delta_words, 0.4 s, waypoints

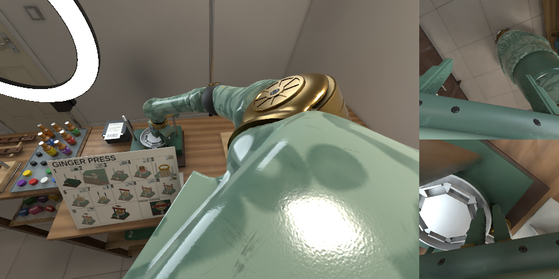R -214 645 519, -2 100 3, 80 3 -60, 12. L -273 628 -314, 1 100 0, 45 -1 89, 110. Base. Head -63 51. Camera 1568, 0 77 63, 100 0 0

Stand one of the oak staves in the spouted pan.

R right 107 up 74 near 61 ccw 12 L right 0 B500500500
